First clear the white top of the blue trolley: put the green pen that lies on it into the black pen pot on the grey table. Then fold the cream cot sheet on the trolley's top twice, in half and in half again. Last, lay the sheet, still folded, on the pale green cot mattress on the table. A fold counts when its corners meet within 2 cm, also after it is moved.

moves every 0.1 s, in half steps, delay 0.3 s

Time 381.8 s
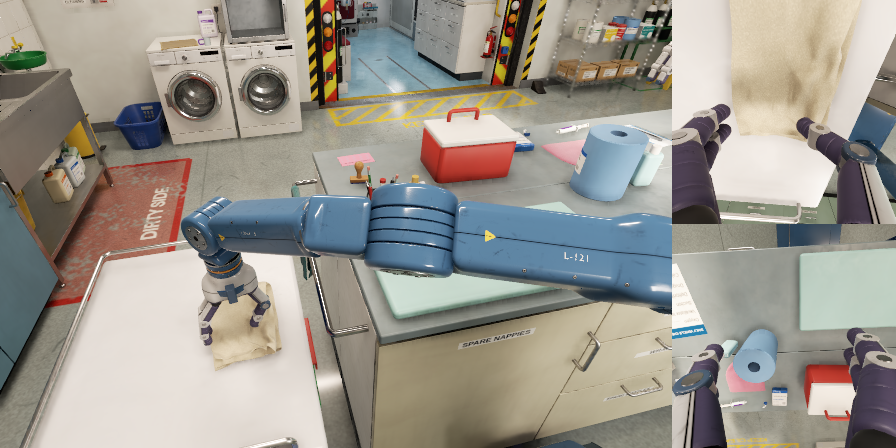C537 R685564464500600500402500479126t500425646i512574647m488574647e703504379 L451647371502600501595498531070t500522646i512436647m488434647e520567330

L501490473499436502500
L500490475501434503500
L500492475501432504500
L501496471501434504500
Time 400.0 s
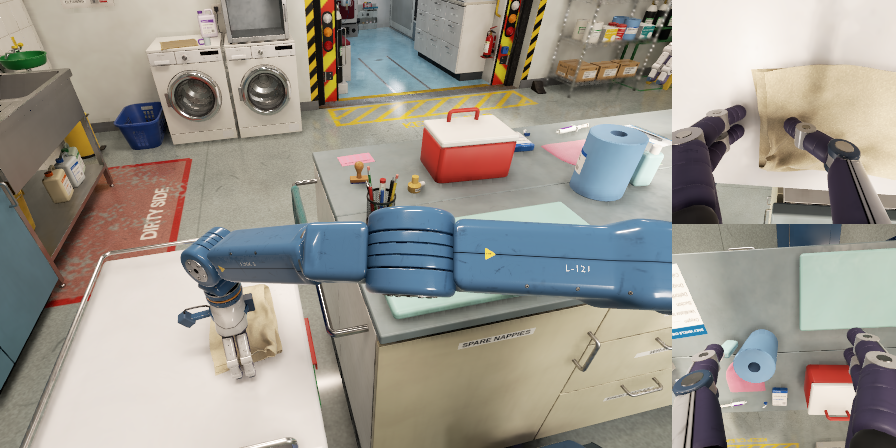C537 R685564464500600500402500479126t500425646i512574647m488574647e703504379 L450656364501600501474499596040t500508645i512453647m488449647e519571326

Li500511500m500513500
hold
hold
hold
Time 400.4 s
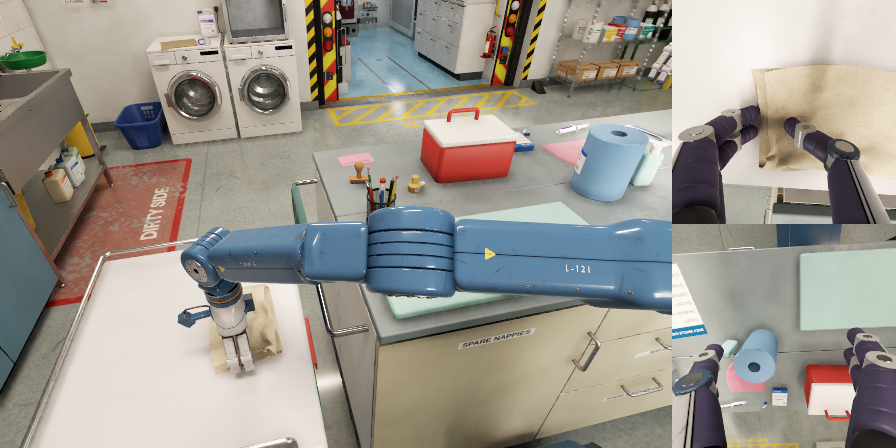C537 R685564464500600500402500479126t500425646i512574647m488574647e703504379 L450656364501600501474499596024t500508645i512468647m488466647e519571326

hold
hold
Li500508500m500509500
Li500510500m500510500
hold
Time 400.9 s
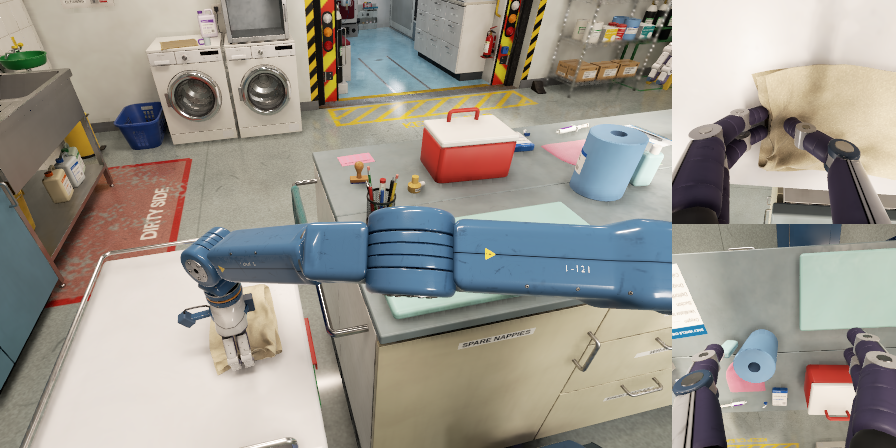C537 R685564464500600500402500479126t500425646i512574647m488574647e703504379 L450656364501600501474499596016t500508645i512475647m488475647e519571326

hold
hold
hold
hold
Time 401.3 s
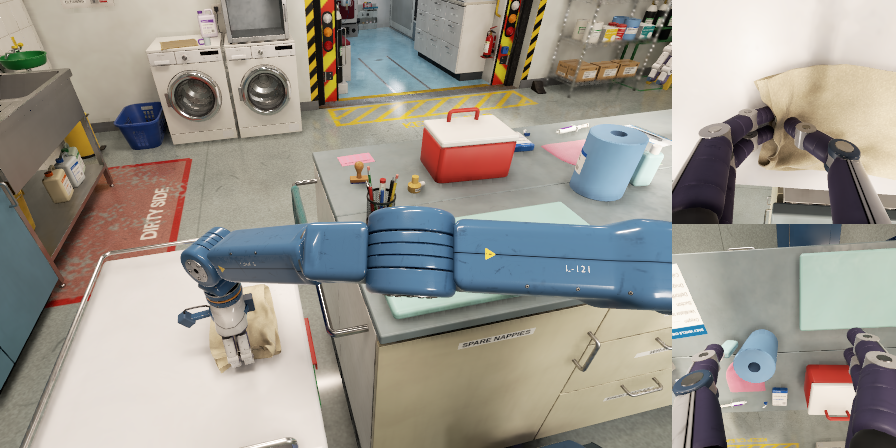C537 R685564464500600500402500479126t500425646i512574647m488574647e703504379 L450656363501600501474499596008t500509645i512484647m488483647e519571326

hold
hold
Lt500497499i500517493m500517493
hold
Li500515493m500516493
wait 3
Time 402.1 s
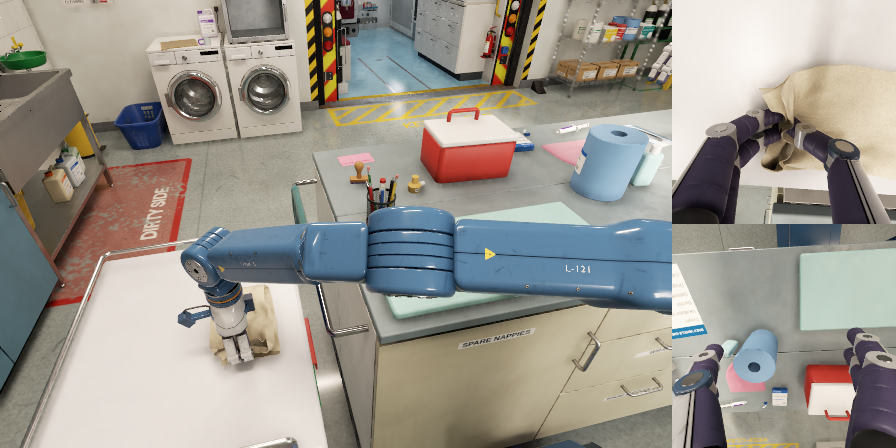C537 R685564464500600500402500479126t500425646i512574647m488574647e703504379 L450656363501600501474499596000t500509645i512494644m488494643e519571326

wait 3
L514478490
L515460492497500501500
L515450494
L516448497497500501500
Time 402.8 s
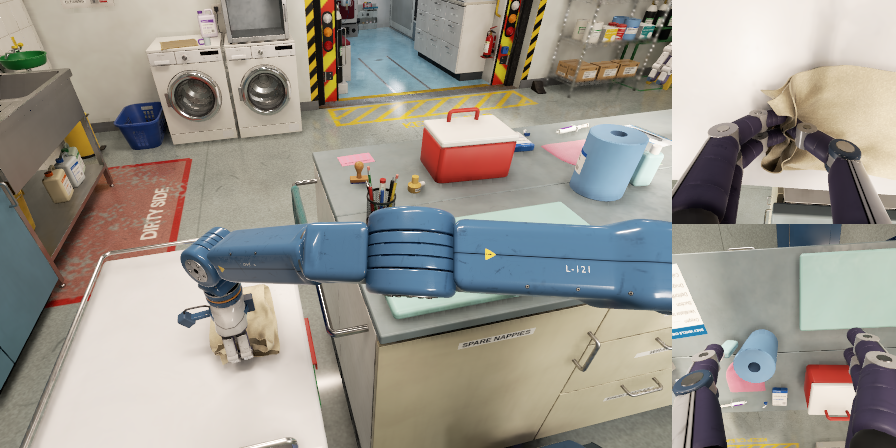C537 R685564464500600500402500479126t500425646i512574647m488574647e703504379 L450656363501600501474499596000t500509645i512495643m488496643e519571326

L516450497
L515454499499500502500
L515470494
L515484488
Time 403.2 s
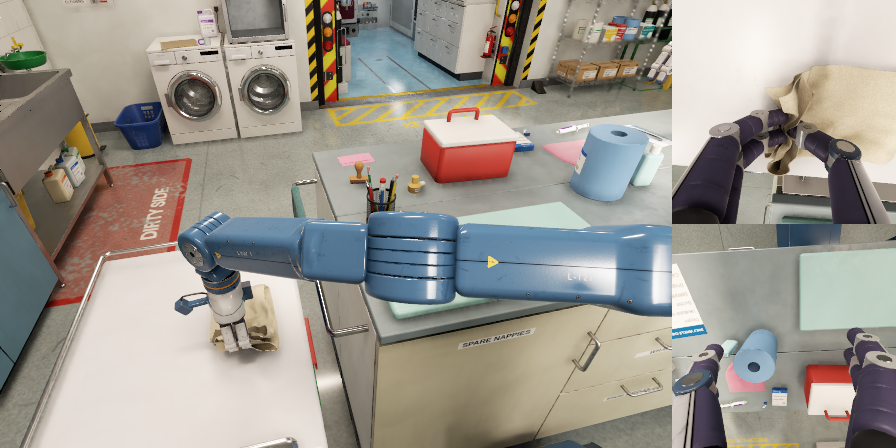C537 R685564464500600500402500479126t500425646i512574647m488574647e703504379 L450648365501600499473501596000t500510646i512496642m488497642e519568324

hold
hold
L515468499501500504500
L514444513500500506500
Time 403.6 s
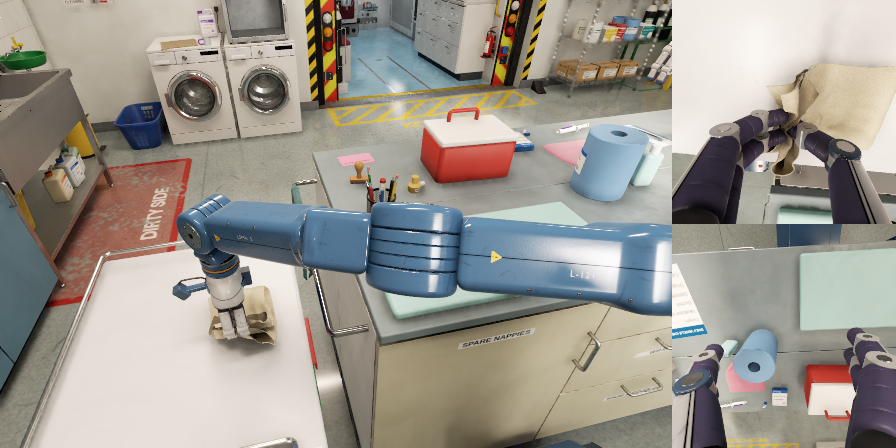C537 R685564464500600500402500479126t500425646i512574647m488574647e703504379 L450644367500600499474501596000t500510646i512496642m488497642e519567324

L514430522499502508500
L513428523501504509500
L513430523504506508500
L514430526506508506500
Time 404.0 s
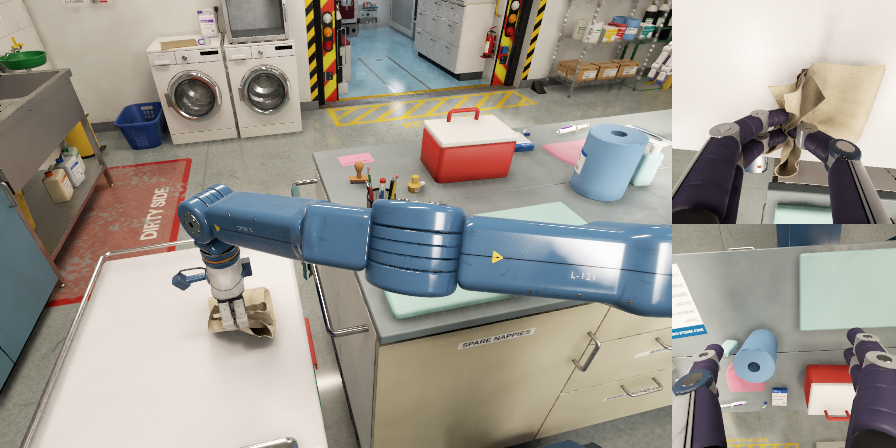C537 R685564464500600500402500479126t500425646i512574647m488574647e703504379 L450639369498600499473501596000t500510646i512496642m488497642e520565324

L516432527506510506500
L518432529504510506500
L519436530502510507500
L519434532499510508500
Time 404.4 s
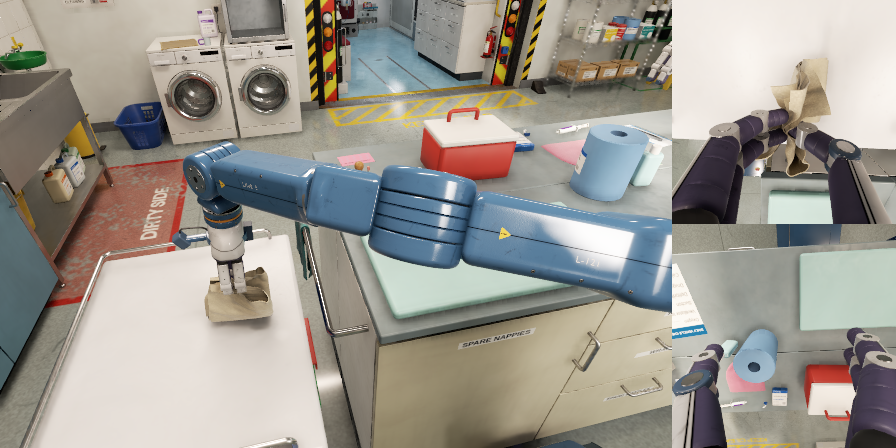C537 R685564464500600500402500479126t500425646i512574647m488574647e703504379 L450625378493600501478497598000t500510646i512496642m488497642e521558327

L520442528499510508500
L520450522500510506500
L515470507
hold
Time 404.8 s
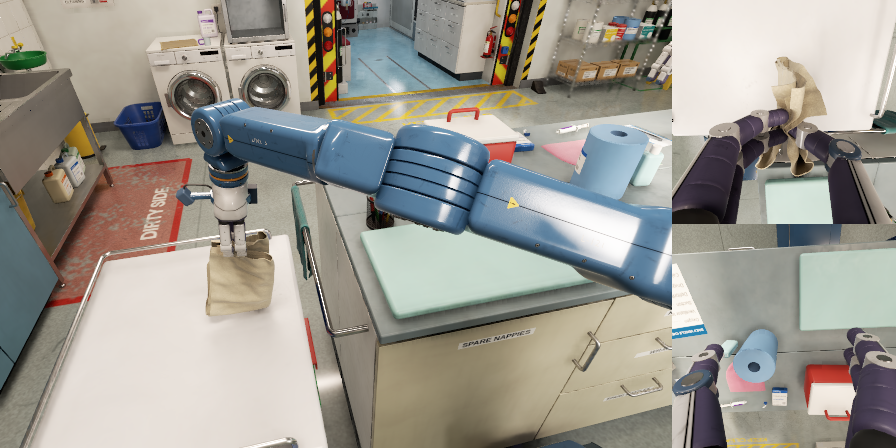C537 R685564464500600500402500479126t500425646i512574647m488574647e703504379 L451610389487599503487495599000t500510646i512497642m488497642e525549334

L509498486
hold
hold
hold
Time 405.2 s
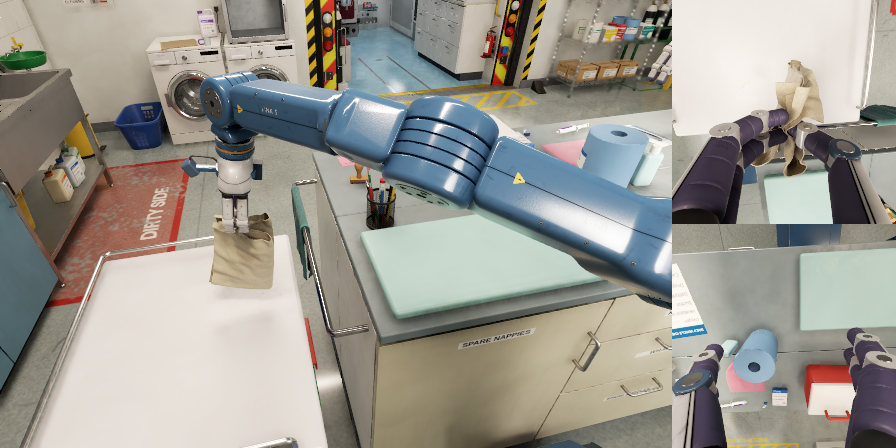C537 R685564464500600500402500479126t500425646i512574647m488574647e703504379 L452605393485599504491495599000t500511646i512497642m488497642e526547336

L510498484
hold
hold
hold
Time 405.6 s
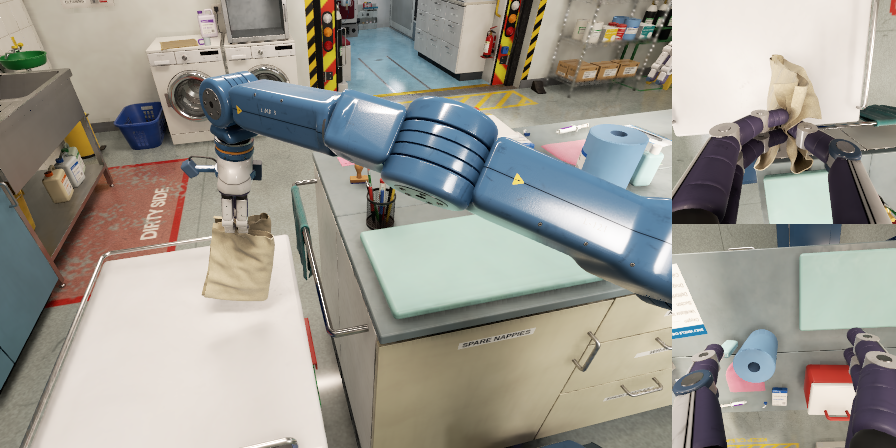C537 R685564464500600500402500479126t500425646i512574647m488574647e703504379 L452605392485599504491495599000t500510646i512497642m488497642e526547336

hold
hold
hold
hold
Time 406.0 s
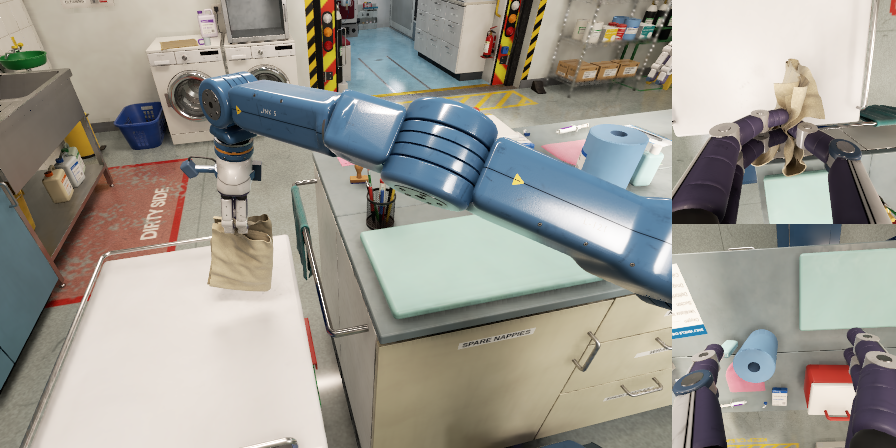C537 R685564464500600500402500479126t500425646i512574647m488574647e703504379 L452605392485599504491495599000t500511646i512497642m488497642e526547336

hold
hold
hold
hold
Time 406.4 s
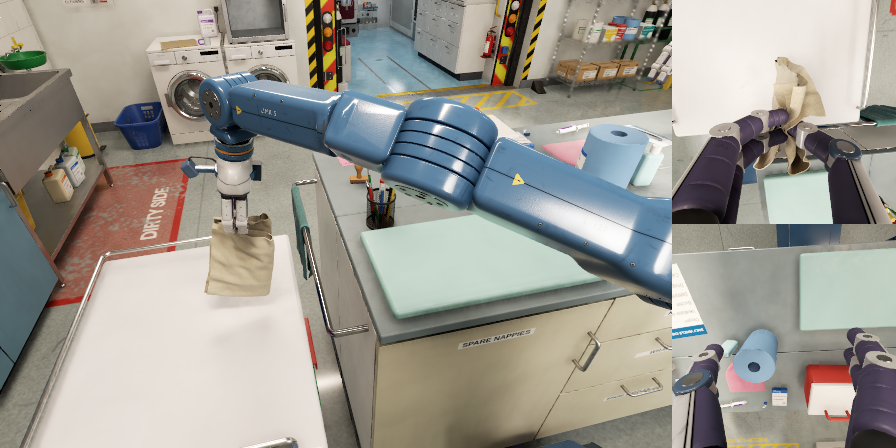C537 R685564464500600500402500479126t500425646i512574647m488574647e703504379 L452605392485599504491495599000t500511646i512497642m488497642e526547336

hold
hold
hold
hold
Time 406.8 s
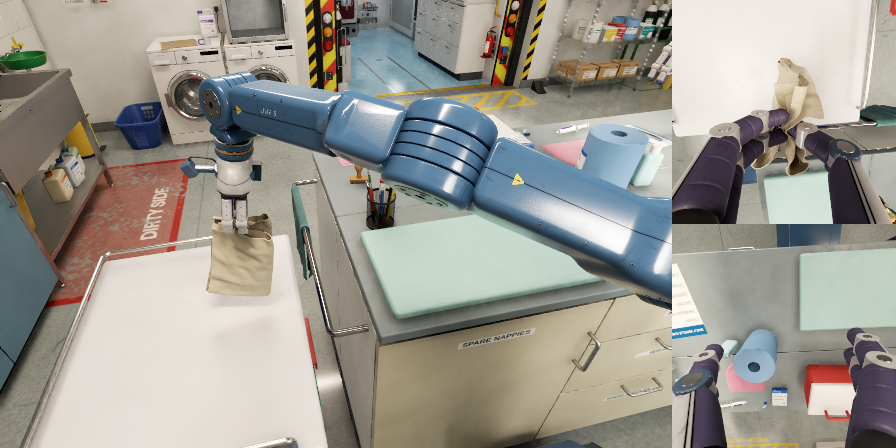C537 R685564464500600500402500479126t500425646i512574647m488574647e703504379 L452605392485599504491495599000t500511646i512497642m488497642e526547336

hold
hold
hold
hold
